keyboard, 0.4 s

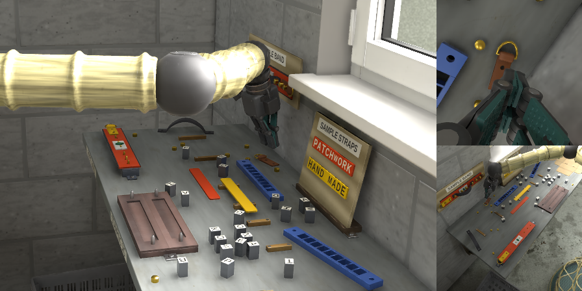R 150 548 1687, 25 95 20, 77 -31 55, 0. Camera 612, 1 32 95, 100 -4 0

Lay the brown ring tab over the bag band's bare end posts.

> d13 f8 s1 e2 l1
